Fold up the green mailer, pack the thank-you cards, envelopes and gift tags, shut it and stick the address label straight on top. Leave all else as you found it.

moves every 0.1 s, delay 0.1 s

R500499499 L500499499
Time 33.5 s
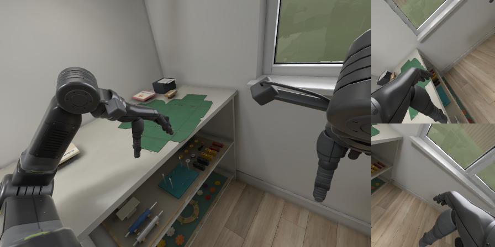C531 R551562300500600500570500572096t515488623i521606624m504606625r487607622l472604602e592522228 L466564342500600500430500428096t515512623i521394624m504394625r487393622l472396602e391565310 E545521

R499494498 L499495498
R499486497501500499500e496487497 L499486497501500499500e503496502
R498475497e493476493 L499476497e504487503
R499468497e491469491 L499468497e504479503
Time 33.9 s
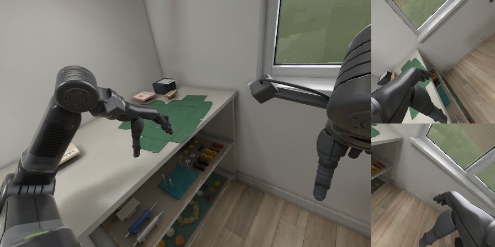C531 R552561300501600500570499572096t515488623i521606624m504606625r487607622l472604602e592523228 L466563343501600500430500428096t515512623i521394624m504394625r487393622l472396602e392567312 E545521

R499471497e492471492 L499471497e502475501
R501474499e492473493 L501473500e501474500
R502480501e493475494 L502479501e500477499
R503488501500500501500e495482496 L502487501500500501500e502486499
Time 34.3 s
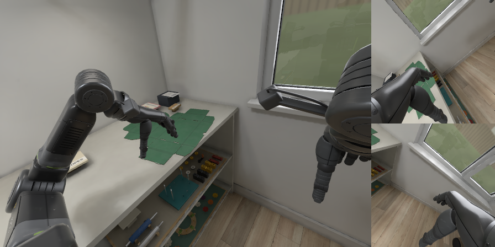C529 R558563306501600500570499571096t515488623i521606624m504606625r487607622l472604602e595524230 L473565349501600500430501429096t515512623i521394624m504394625r487393622l472396602e400571320 E545521

R502497500e498491498 Le504497500
R501500499500500501500
hold
R500498499 L501499499500500500500
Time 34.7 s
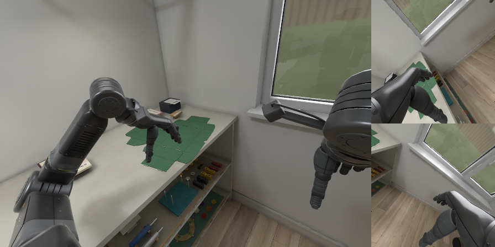C527 R561568309500600500571500571096t515488623i521606624m504606625r487607622l472604602e597526231 L476569352500600500430500429096t515512623i521394624m504394625r487393622l472396602e403573322 E545521

L500498499
hold
B501499502
B503497508
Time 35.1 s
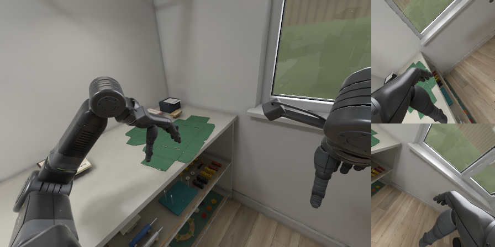C528 R561567309500600500571500571096t515488623i521606624m504606625r487607622l472604602e596526231 L476569352500600500430500429096t515512623i521394624m504394625r487393622l472396602e403573322 E545521

B505494515
B508491522
B511488528
B514486535
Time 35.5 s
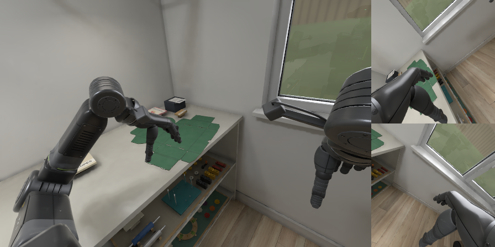C528 R561567309500600500571500571096t515488623i521606624m504606625r487607622l472604602e596526230 L476569352500600500430500429096t515512623i521394624m504394625r487393622l472396602e403573323 E545521

B516484541
B519481547
B521479552
B523477558
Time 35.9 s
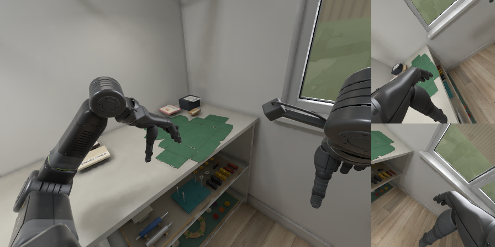C528 R561567309500600500571500571096t515488623i521606624m504606625r487607622l472604602e597526231 L476569352500600500430500429096t515512623i521394624m504394625r487393622l472396602e403573322 E545521

B525476563
B527474569
B530472574
B531470577
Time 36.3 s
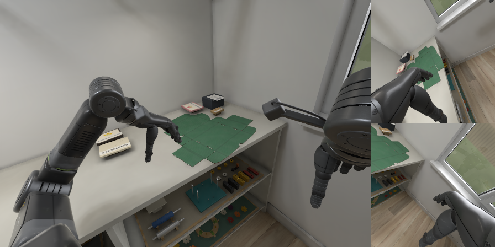C527 R561567309500600500571500571096t515488623i521606624m504606625r487607622l472604602e595526228 L476569352500600500430500429096t515512623i521394624m504394625r487393622l472396602e404573325 E545521

B532469579
B533468582
B535467587
B535467587
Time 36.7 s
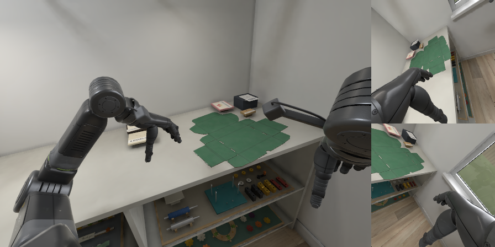C527 R561567309500600500570500571096t515488623i521606624m504606625r487607622l472604602e595526228 L476569352500600500429500429096t515512623i521394624m504394625r487393622l472396602e404573325 E545521

B536466589
B537466590
B537466590
B537466590
